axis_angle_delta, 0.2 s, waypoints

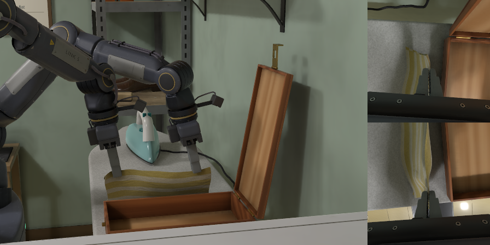R 404 -18 983, 18 0 -98, -3 -100 0, 2. L 593 -26 983, 22 -1 -98, -4 -100 0, 2. Base. Camera 334 -1200 1371, 19 96 -23, 98 -19 -1

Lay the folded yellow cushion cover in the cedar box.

right position: 0.5 -1.4 3.7; rotation: -0.20 -0.86 0.47 1.6; gripper: 0.0
left position: 0.5 -1.2 3.8; rotation: 0.01 -0.97 0.26 2.8; gripper: 0.1
base: 0.0 0.0 0.0
